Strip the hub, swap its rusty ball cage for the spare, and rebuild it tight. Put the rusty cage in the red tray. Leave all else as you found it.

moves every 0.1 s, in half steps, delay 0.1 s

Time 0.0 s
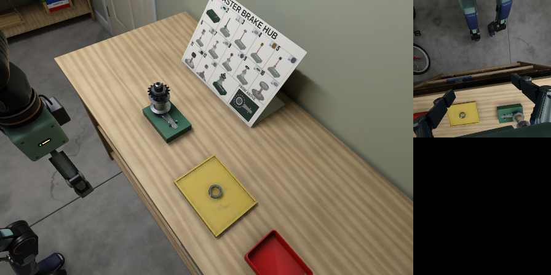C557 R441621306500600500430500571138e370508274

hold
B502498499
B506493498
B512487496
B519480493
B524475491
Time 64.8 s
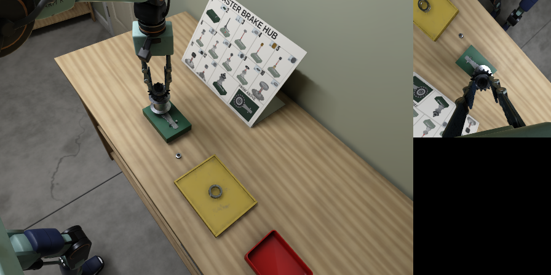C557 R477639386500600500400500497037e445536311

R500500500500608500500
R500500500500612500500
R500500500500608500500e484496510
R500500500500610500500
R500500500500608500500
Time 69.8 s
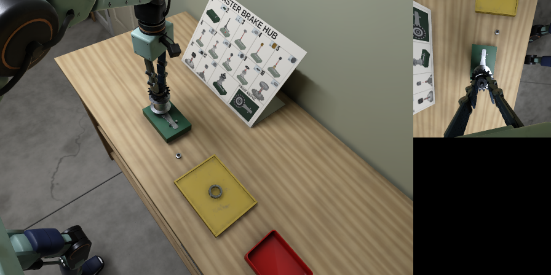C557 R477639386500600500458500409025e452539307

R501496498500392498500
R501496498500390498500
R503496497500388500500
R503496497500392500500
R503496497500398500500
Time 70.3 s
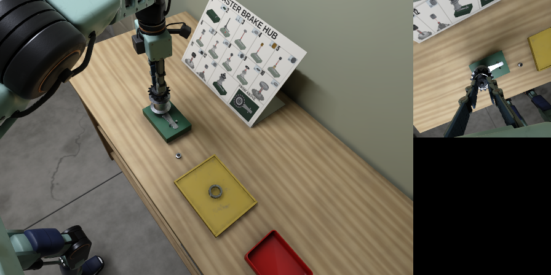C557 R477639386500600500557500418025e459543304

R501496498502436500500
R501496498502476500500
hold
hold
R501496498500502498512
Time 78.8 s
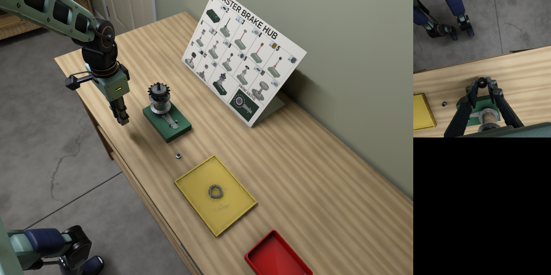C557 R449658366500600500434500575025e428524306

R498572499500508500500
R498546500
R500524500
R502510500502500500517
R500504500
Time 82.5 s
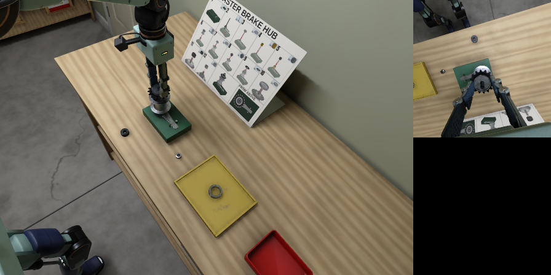C557 R477642386500600500438500579044e440536314

R500498500
R500488500
R500474500
R500452500
R497440497
R478448485
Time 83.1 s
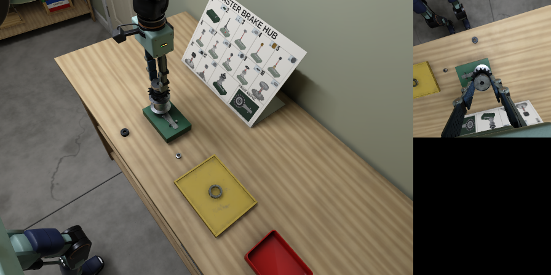C557 R477634386500600500438500579044e439534313

R458470471
R439508462
R433546457
R443578463
R460596473
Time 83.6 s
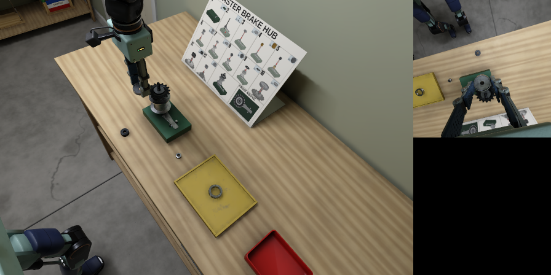C557 R463635377501600501438500579044e431524306

R478606485
R487608491
R493606496
R495596497
R498574499
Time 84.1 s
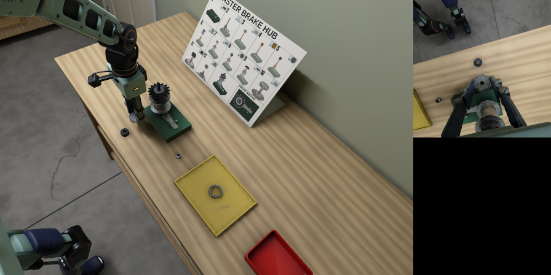C557 R458664373500600500438500579044e434532313

R500548500500500500500
R500526500
R500512500500500500515
hold
hold
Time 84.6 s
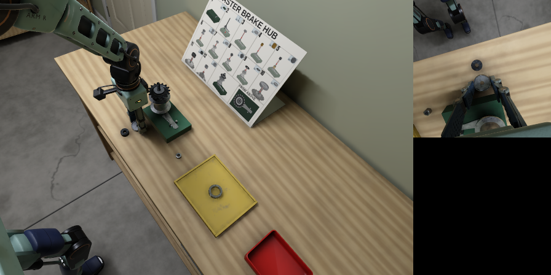C557 R458674373500600500438500579044e437538319

hold
hold
hold
hold
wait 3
R500488500
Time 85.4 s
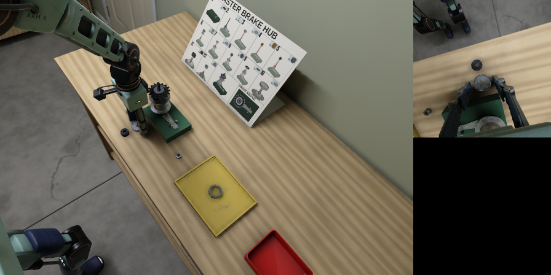C557 R458674373500600500438500579059e437538319

R500474500500500500526
R500448500
R502426500
R505412503
R507408504
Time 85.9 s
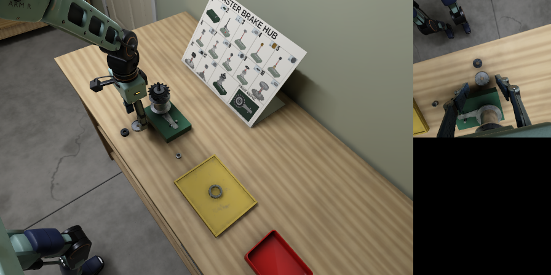C557 R459663373500600500438500579079e435532314

R512410507e491470465
R517410512
R527416518
R537420526
R552442534
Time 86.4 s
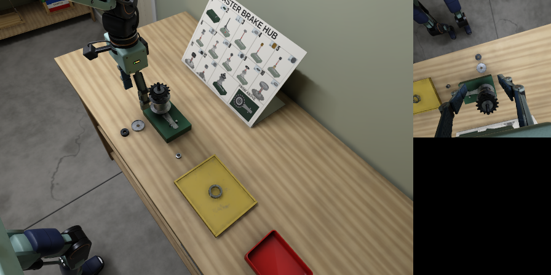C557 R463638376500600500438500579085e432525306

R560468541
R555498538
R542526529
R522554515
R507566504
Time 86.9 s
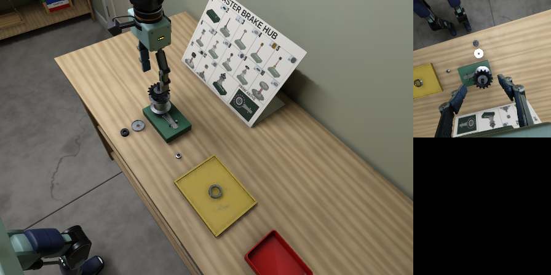C557 R476632386499600499438500579085e438533312

R500558500
R500536500
R500516500
hold
R500500500
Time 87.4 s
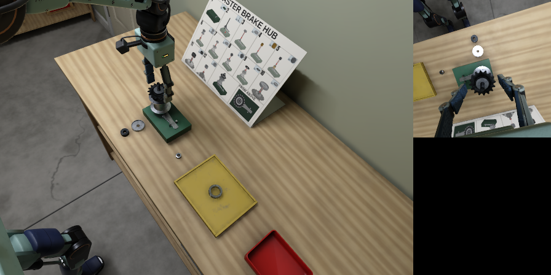C557 R477644386500600499438500579085e440537315

hold
R500500500502500500460
R500500500502500500460
R500500500500500500460
R500500500498500500460
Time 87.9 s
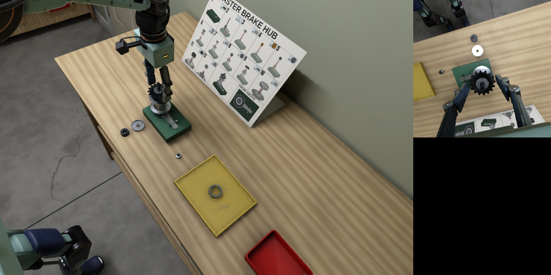C557 R477644386500600500438500579069e440537315

R500500500500500500490
R500500500500500500490
R500498500500500500490
R500484500
R500464500
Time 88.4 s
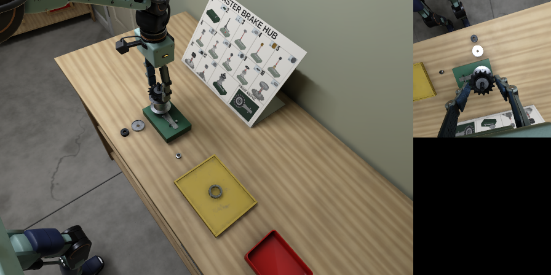C557 R477644386500600500438500579068e440537315

R500444500
R501434496
R501444473
R501462446
R502482419
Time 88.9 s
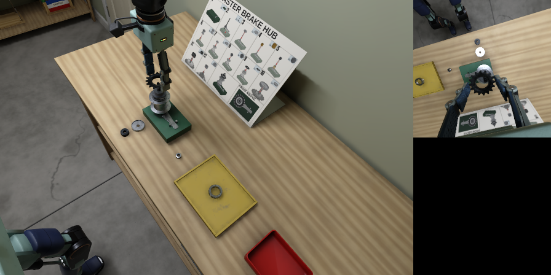C557 R477630382500600500438500579067e438531310

R504498402
R505512396
R503524398
R503538404
R503554413
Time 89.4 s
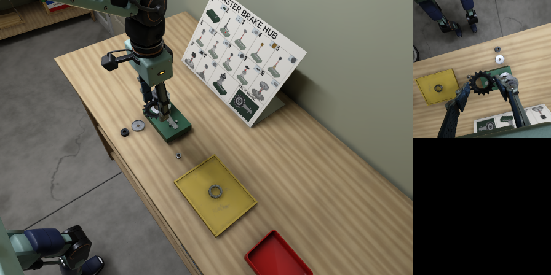C557 R478632355500600501438499579067e433519294

R504570425
R505582439
R503592456
R500598469
R501598481
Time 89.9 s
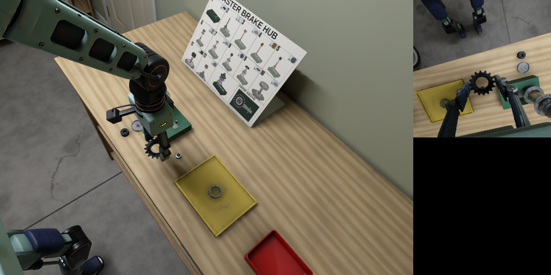C557 R479654338499600500438500579067e438520291

R501592489
R499572496
R498548500
R500526500
R500512500500500500515
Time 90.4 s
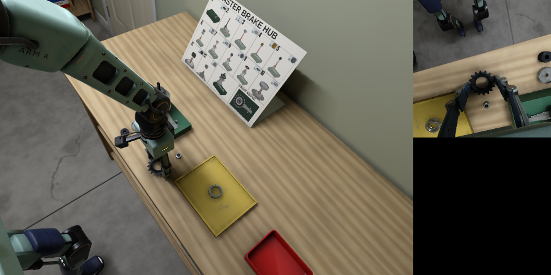C557 R479674336500600500438500579067e447530299

hold
hold
hold
hold
hold
R500488500
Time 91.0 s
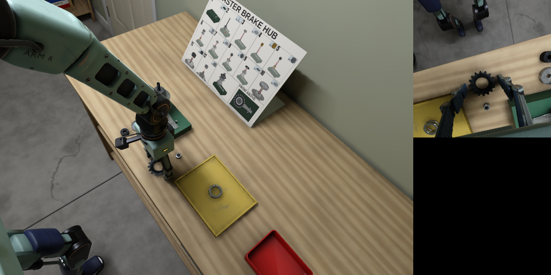C557 R479675336500600500438500579083e448531300

R500472500500500500466
R500442502
R500414506e465456461
R500398515
R500398525500500500500
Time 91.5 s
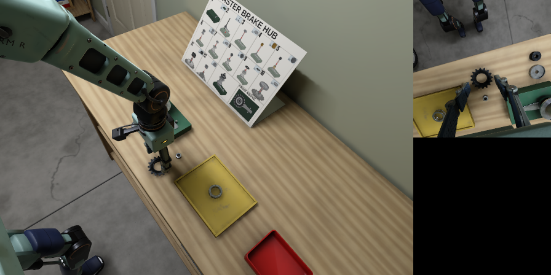C557 R479662337500600500438500579061e443524294

R499400544
R496410557
R497424571
R497438587
R496456598
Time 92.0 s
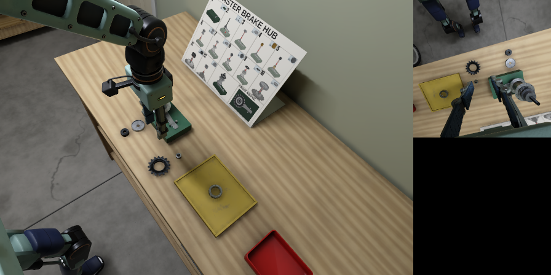C557 R479637349500600500438500579049e434518291

R495470604
R496486606
R496498606
R496514590
R496528567
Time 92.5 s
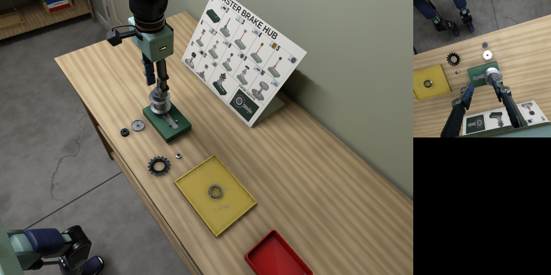C557 R477629377500600499438500579049e437527306

R498548533
R501562510
R502554500
R502536500
R500516500
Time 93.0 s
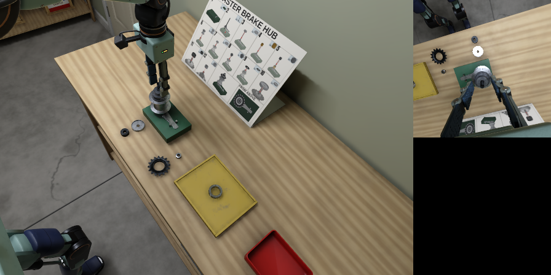C557 R477642386500600500438500579049e440536315

hold
hold
R500500500500500500460
R500500500500500500460
R500500500500500500460
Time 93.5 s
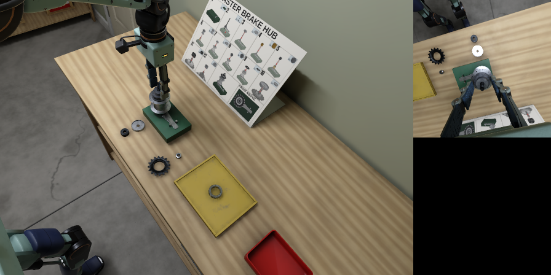C557 R477644386500600500438500579045e440537315

R500500500500500500460
hold
hold
R500496500
R500476500
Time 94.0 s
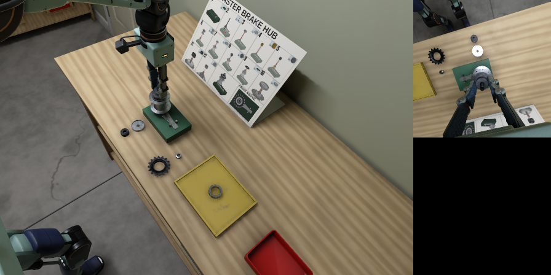C557 R477644386500600500438500579032e440537315

R500448500
R500418498
R496406499
R476424504
R453456510
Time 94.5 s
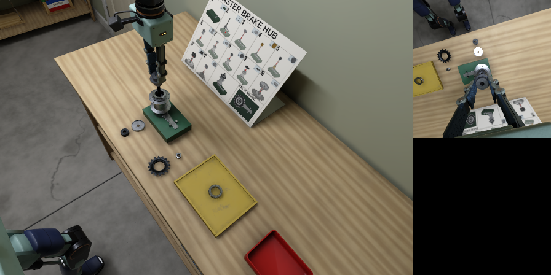C557 R476626386500600500438500579032e437532311

R428490516
R412514518
R413540516
R427560514
R447578511
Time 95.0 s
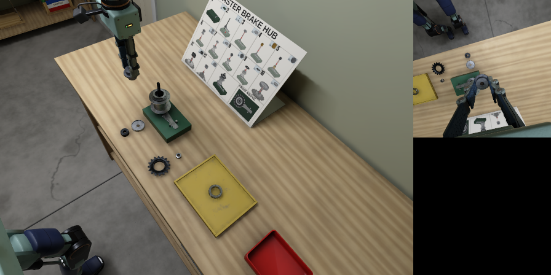C557 R456629390500600500438500579032e429527312

R459590508
R472594505
R481594505
R490592502e516538531
R496586501
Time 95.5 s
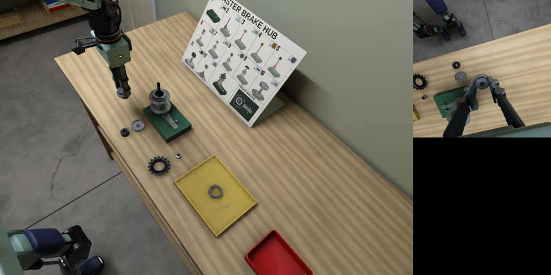C557 R447654392500600500438500579032e428534320

R498568500
R498546500
R500526500
R500512500500500500515
R500502500
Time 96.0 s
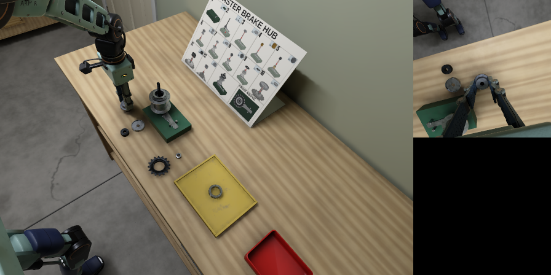C557 R446669392500600500438500579032e431542326

hold
hold
hold
hold
R500486500
R500470500500500500510
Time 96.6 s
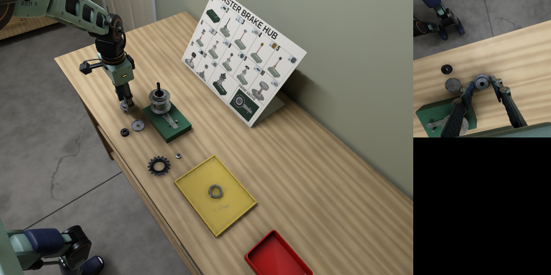C557 R446669392500600500438500579047e431542326

R502444500
R503422497
R510410498
R517408496
R532410494
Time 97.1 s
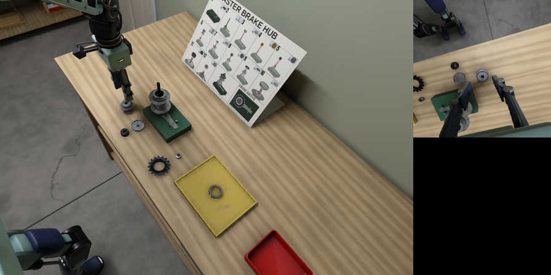C557 R447652392500600500438500579057e429534320

R541418492
R557430490
R573446486
R582466483
R584486483
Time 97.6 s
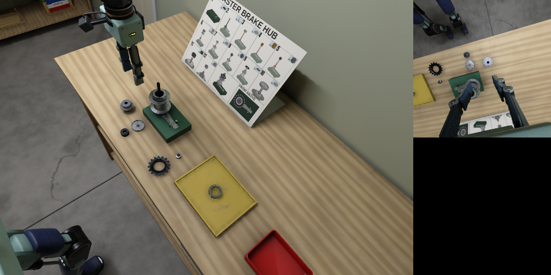C557 R461631389500600500438500579057e431529312

R573508486
R549530492
R526558496
R506578499
R500570500
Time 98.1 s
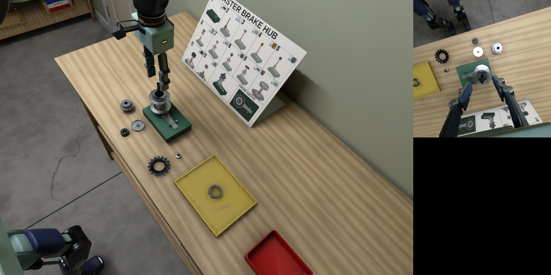C557 R477636386499600500438500579057e439534313

R500544502
R500522500
hold
hold
hold
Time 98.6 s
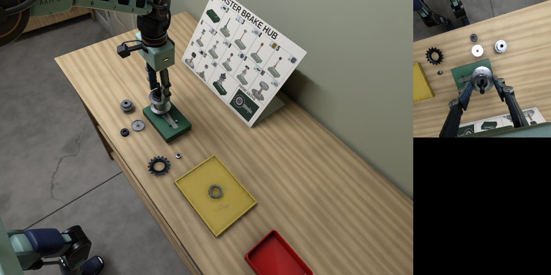C557 R477647386500600500438500579057e441538316

R500498500502500500460
R500500500502500500460
R500500500500500500460
R500500500498500500460
R500500500500500500490
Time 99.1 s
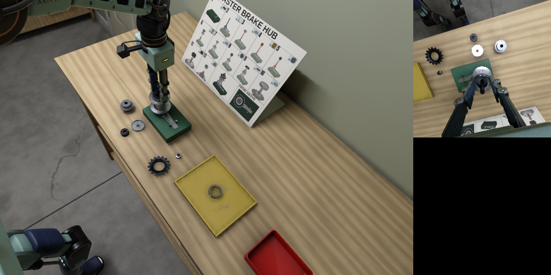C557 R477647386500600500438500579040e441538316

R500500500500500500490
R500488500500500500490
R500466500
R500438498
R500416498
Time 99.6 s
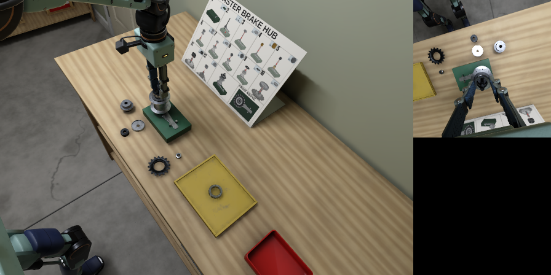C557 R477642386500600500438500579039e440536315

R487422499
R466450496
R441474496
R418492494
R407508492
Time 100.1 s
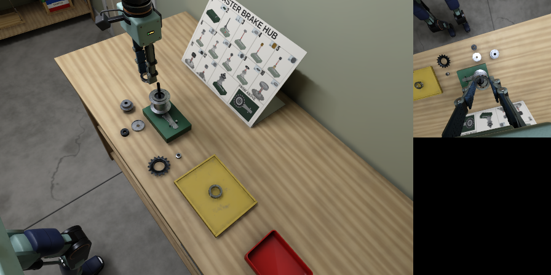C557 R468627385500600501438500579039e434528310

R407522491
R413538491
R422554493e485498506
R435570496
R450582496
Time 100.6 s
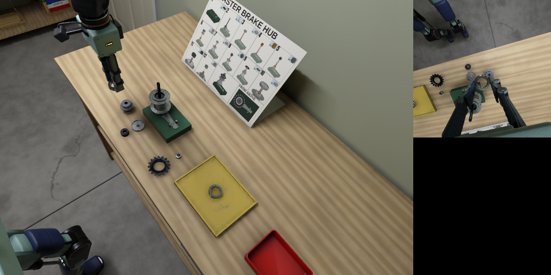C557 R444637383500600500438500579039e425523308

R464586497
R475590498
R483592498
R490588501
R496574499
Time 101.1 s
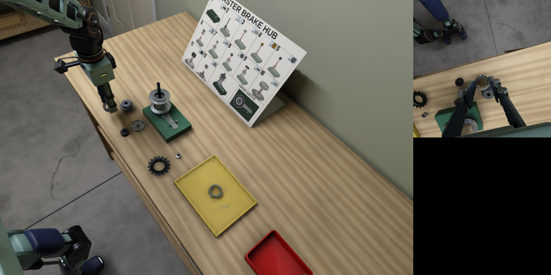C557 R436662382500600500438500579039e425530318

R498558499
R500538500
R500518500
R502506501500500500515
hold
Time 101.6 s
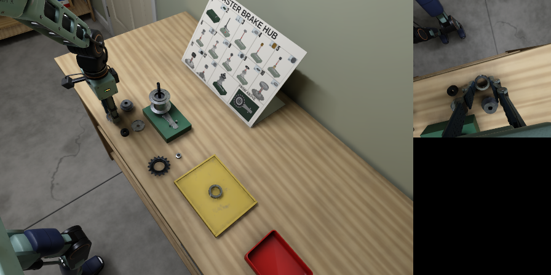C557 R436673382500600500438500579039e426537324

R500502500
hold
hold
hold
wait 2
R500490500
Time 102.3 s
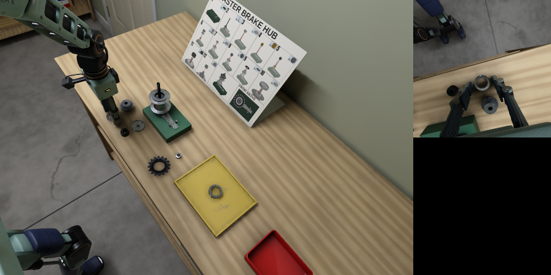C557 R436674382500600500438500579055e426538324

R500474500500500500529
R502448500
R506424499
R511408501
R517406502
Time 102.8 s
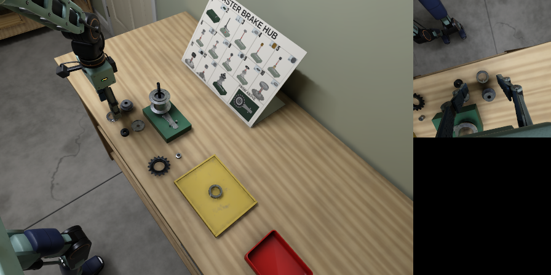C557 R437660382500600500438500579084e425532319

R528406503
R540412502
R552422503
R567432506
R582448508
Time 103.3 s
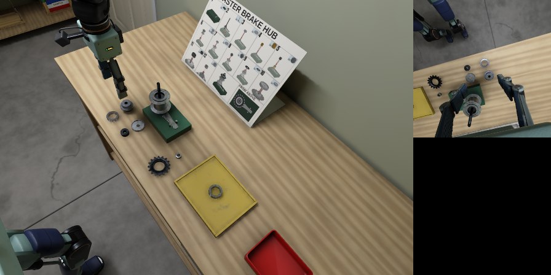C557 R447636383500600500438500579084e425524309

R589464508
R595480509
R593496509
R578514507
R555530505
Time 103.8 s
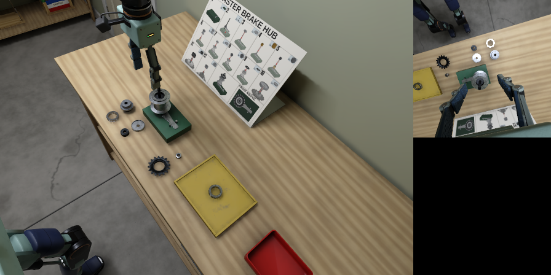C557 R472630386499600500438500579084e434529310

R530552503
R509570502
R500576500
R500572500
R500554500
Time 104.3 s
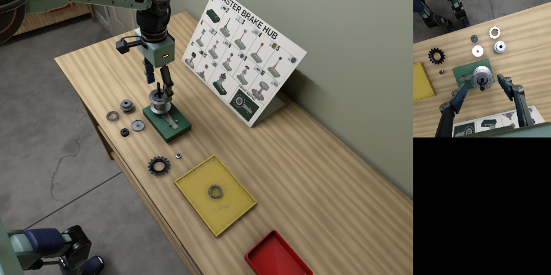C557 R477646386499600500438500579084e440537315

R500534500
R498514500
hold
hold
hold
R500500500500500500460
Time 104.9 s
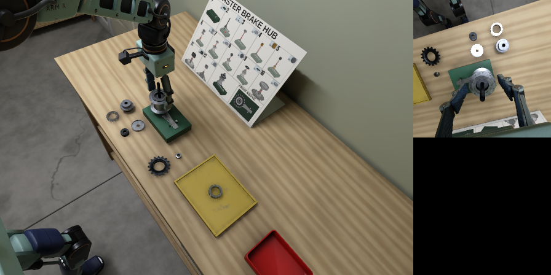C557 R477652386500600500438500579084e442540317

R500500500500500500460
R500500500500500500460
R500500500500500500460
R500500500500500500490
R500500500500500500490
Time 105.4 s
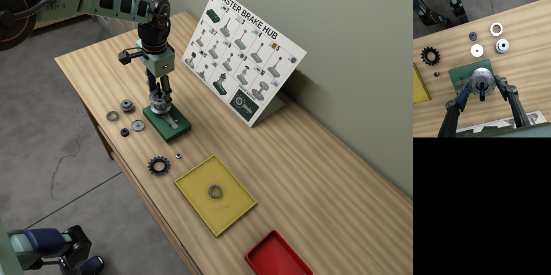C557 R477652386500600500438500579067e442540317

R500498500500500500490
R500486500
R500466500
R500438500
R500418500e492472475
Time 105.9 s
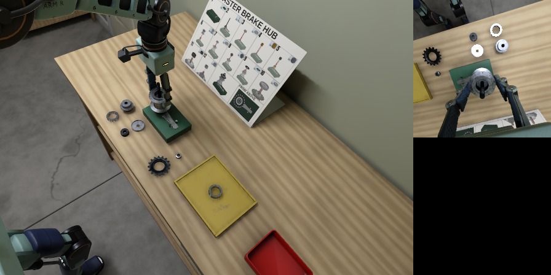C557 R477649386500600500438500579066e441539317

R502408500
R501412498
R500418500
R494428501
R473446509
